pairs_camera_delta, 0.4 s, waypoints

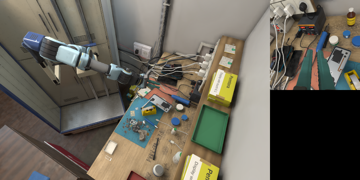R 144 -28 921, 84 20 51, -15 98 -14, 10. Camera 970, -3 -58 -82

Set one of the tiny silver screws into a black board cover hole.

position x=-105 y=+108 z=-8 rotation rx=-1.1 ry=-12.6 rz=+12.4 grip=+1
